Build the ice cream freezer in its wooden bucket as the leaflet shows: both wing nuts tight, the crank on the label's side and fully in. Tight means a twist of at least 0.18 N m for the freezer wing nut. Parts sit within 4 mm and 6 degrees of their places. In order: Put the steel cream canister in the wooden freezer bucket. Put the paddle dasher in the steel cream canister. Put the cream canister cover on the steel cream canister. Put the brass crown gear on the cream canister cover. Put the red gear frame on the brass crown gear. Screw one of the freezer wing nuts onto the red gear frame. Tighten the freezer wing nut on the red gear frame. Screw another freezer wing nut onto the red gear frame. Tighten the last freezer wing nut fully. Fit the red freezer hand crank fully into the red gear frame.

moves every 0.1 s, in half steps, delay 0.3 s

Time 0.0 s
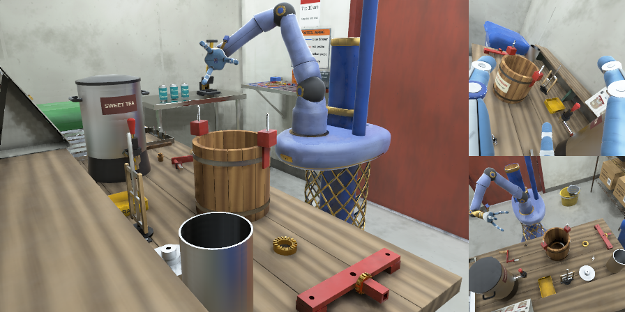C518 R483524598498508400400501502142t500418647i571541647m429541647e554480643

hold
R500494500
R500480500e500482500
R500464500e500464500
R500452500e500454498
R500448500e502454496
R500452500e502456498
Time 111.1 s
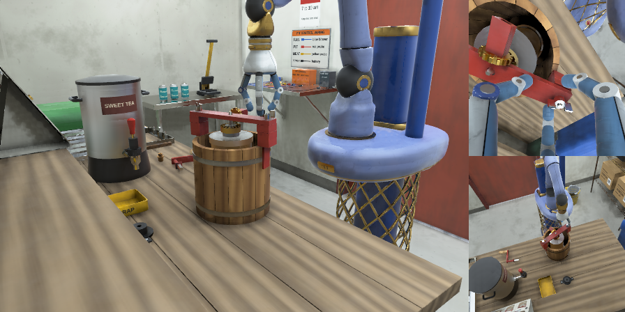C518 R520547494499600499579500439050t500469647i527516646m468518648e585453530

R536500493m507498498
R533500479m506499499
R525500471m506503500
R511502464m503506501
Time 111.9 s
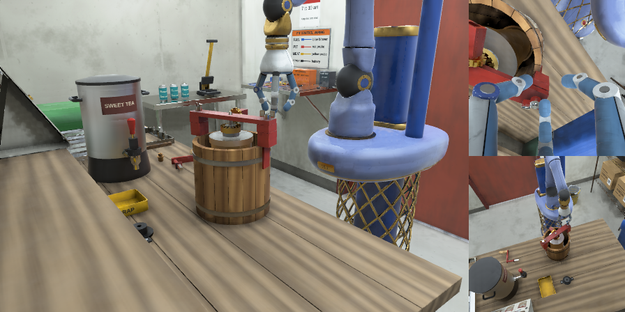C518 R529547489499600500579500439041t500469647i527516646m479511645e591452531

R462500497m494504502
R466500513m494501501
R472500519m496500501
R488502504m497498500
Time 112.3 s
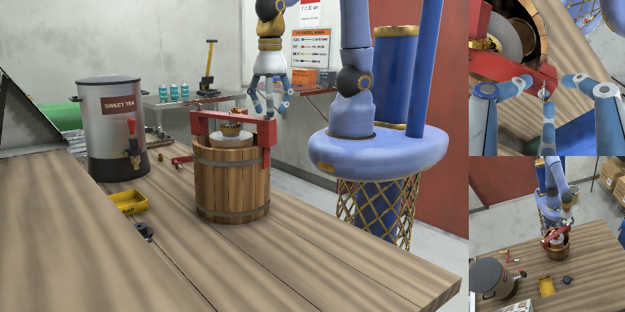C518 R523548485500600500579500439046t500469647i527516646m475520647e584453529

R500502486m499496500
R504502484m500495500
Rm502497499
Rm502498499
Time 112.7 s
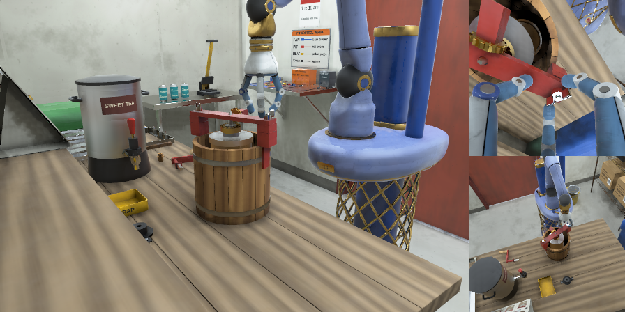C518 R520548485500600500579500439048t500469647i527516646m471518647e582453528

hold
Rt500503500i499499501m503498500
R502498498500504500500t500505500i494496501m507496500
R504498498500510498500t500505500i492495500m504498500
R504498498500518498500t500505500i495497500m504497500
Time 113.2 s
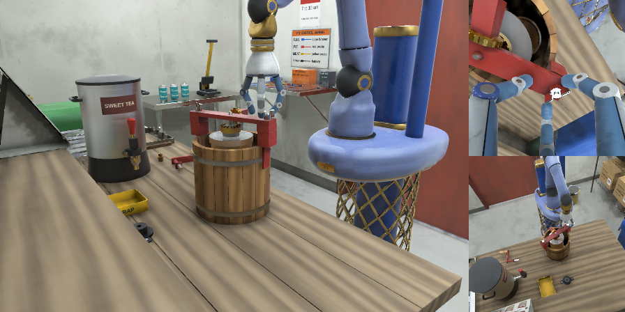C518 R520548485499600500579500439046t500470647i527516646m473516646e582453528

R504500500500526498500t500501500m501499500
R506500500500534500500t500506498i493496497m508495497
R506500500500538500500t500511496i486493494m515491494
R506500500500540500500t500513494i483492491m518490491
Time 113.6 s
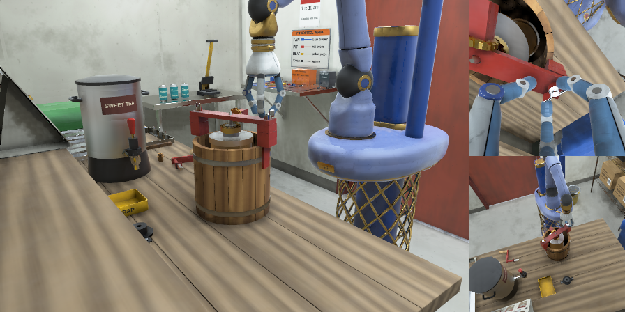C518 R521548484500600500571499430033t500476647i521511647m478513647e582453528

R504500502500540500500t500507497i490495495m512493494
R502500504500540500500t500493504i506506504m495502503
R502498504500540500500i507507504
R504500504500542500500i508508504m493502503
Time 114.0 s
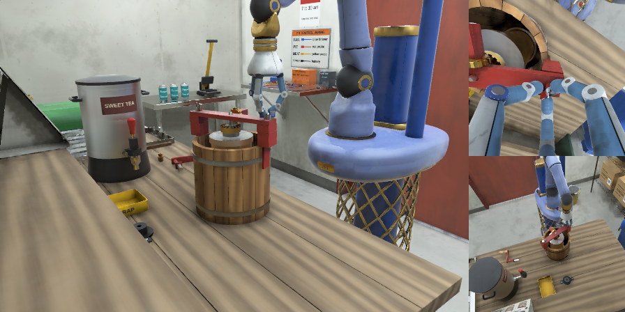C518 R522548484500600499546499411014t500487642i514505643m486509644e583453528

R504500502500542500500i507508503
R504500500502540500500t500499500
R504500498500540500500i503507502m499497500
R504500498500540500500i501507501
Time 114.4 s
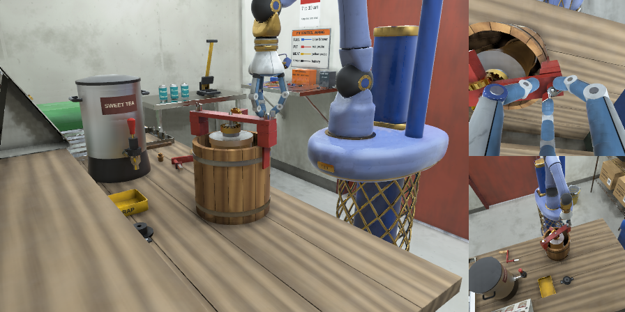C518 R523548485500600499522499402030t500479647i521509647m479514648e584453529

R504500498500540500500m500496500
R502500498500542498500i499508501m501495499
R502500498500542498500m502495499
R502500498500540500500i498509500m502494498
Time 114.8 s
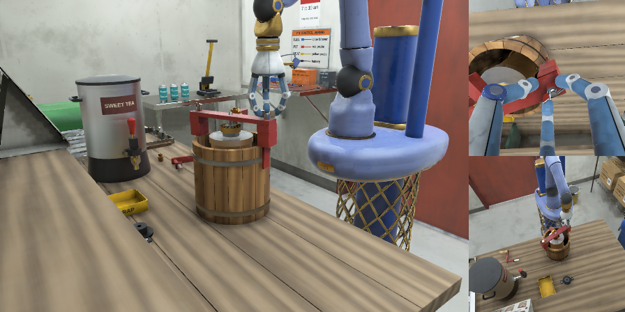C518 R524548485499600500490499401032t500478646i522509647m478514648e585453529

R504500498500540500500i497509500m503493498
R504500496500542500500m503491498
R502500496500540500500i497510500m504490497
R500500498500526500500m505489497
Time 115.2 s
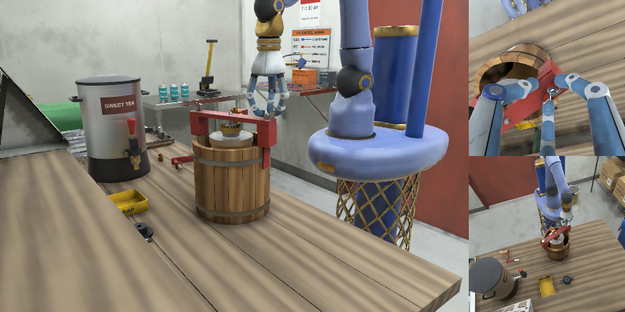C518 R524548485500600500462499408032t500478646i522508647m478516648e585453529

Rm505488497
Ri496513501m506487496
Rm506486496
R500500500500500500500t500497500i498516501m504486496
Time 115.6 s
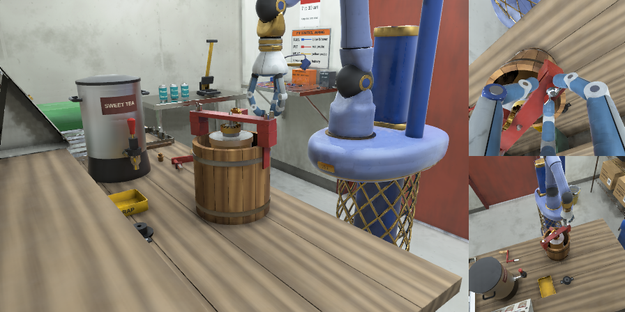C518 R525548485499600500449499414032t500478646i522506646m478516648e586453529

R500498500500490500500t500491500i504520500m498489496
R498498500500478500500t500489500i507522500m495490496
R498496500500470500500i508523500m495490496
R500494502500470498500i504511499m495493497
